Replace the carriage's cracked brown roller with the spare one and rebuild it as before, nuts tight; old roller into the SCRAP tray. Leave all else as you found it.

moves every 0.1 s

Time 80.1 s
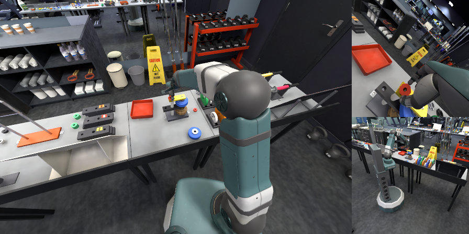C553 R492639396500600500466500594020t515523625i515571625m507544574e533545296 E511553

R498500515500500500500
R512500513500503500500
R517500503
R514500490500502500500
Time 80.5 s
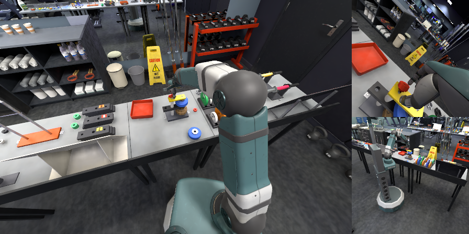C553 R496639399500600500468500595020t515523625i515571625m507544574e533546299 E511553

R503500485500500500500
R488499487500497500500
R482500497
R486500509500498500500
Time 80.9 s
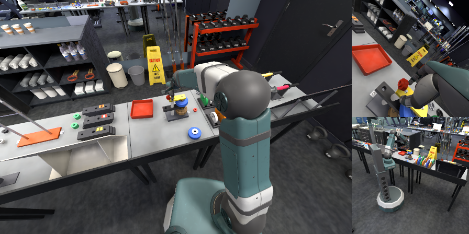C553 R492639396500600500466500594020t515523625i515571625m507544574e533545296 E511553

R498500515500500500500
R512500513500503500500
R514500505
R504500494
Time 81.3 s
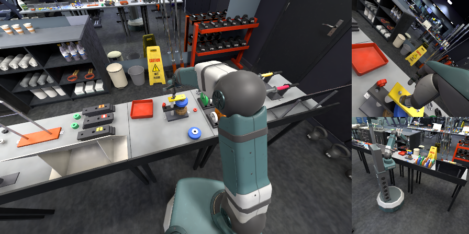C553 R495639399500600500468500595020t515523625i515571625m507544574e532546299 E511553

R497500491500499500500
R497499494
hold
hold
